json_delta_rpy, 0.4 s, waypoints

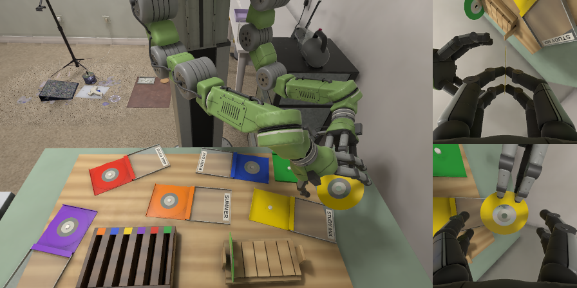R 671 77 202, 24 66 -71, 40 59 70, 122, tips 19 -69 146, 18 69 147, -18 69 147, -18 -69 146. L 643 136 185, 75 -59 -30, 24 66 -71, 0, tips 18 6 146, 18 -6 146, -18 -6 146, -18 6 146. Base. Camera 832 -315 662, -61 28 -75, 38 93 4

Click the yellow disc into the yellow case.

{"right": {"position": {"x": 8.8, "y": 20.2, "z": -23.4}, "rotation": {"roll": 0.5, "pitch": 0.7, "yaw": 0.9}, "thumb": {"thumb_x": 0.0, "thumb_y": 2.0, "thumb_z": 0.0}, "index": {"index_x": 0.0, "index_y": -1.5, "index_z": 0.0}, "middle": {"middle_x": 0.0, "middle_y": -1.0, "middle_z": 0.0}, "ring": {"ring_x": 0.0, "ring_y": 1.5, "ring_z": 0.0}}, "left": {"position": {"x": -0.2, "y": -0.4, "z": 0.0}, "thumb": {"thumb_x": 0.0, "thumb_y": -10.0, "thumb_z": -4.9}, "index": {"index_x": 0.0, "index_y": 13.5, "index_z": -6.6}, "middle": {"middle_x": 0.0, "middle_y": 15.7, "middle_z": -8.3}, "ring": {"ring_x": 0.0, "ring_y": -14.1, "ring_z": -7.1}}}
